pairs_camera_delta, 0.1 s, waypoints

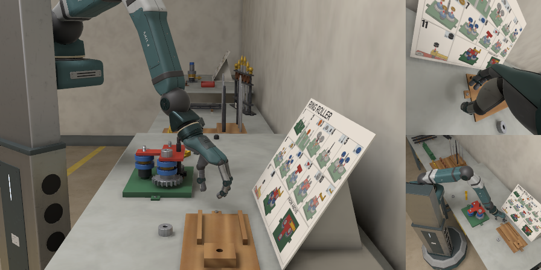R 24 135 1083, -1 97 23, 75 16 -64, 44, tips 15 17 124, 24 76 126, 6 76 125. Base. Camera 437, 1 -97 -23

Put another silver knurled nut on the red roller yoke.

position x=-1 y=+0 z=-1 rotation rx=+0.1 ry=+0.5 rz=-0.1 grip=-1 thumb thumb_x=-1 thumb_y=+0 thumb_z=+0 index index_x=+1 index_y=+0 index_z=+0 middle middle_x=+1 middle_y=+1 middle_z=+0 | base forward=-84 left=-2 turn_left=+3.4
